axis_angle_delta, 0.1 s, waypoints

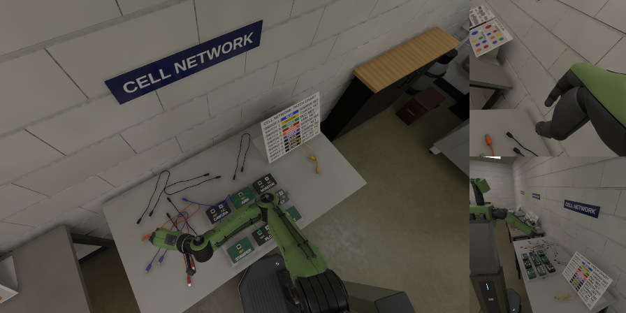R 515 -439 1187, 38 -28 -88, 79 -39 47, 16, tips 15 25 124, 15 69 125, 6 43 74, -10 40 66. Base. Camera 270 -300 2116, -12 -40 -91, -97 25 2

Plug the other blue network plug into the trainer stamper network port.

position: 0.0 0.0 -0.4; rotation: -0.30 -0.17 0.94 0.7; thumb: 0.0 0.0 0.0; index: 0.0 0.0 0.0; middle: 0.0 0.0 -0.1; ring: 0.0 0.0 0.0
base: 0.0 0.0 0.0
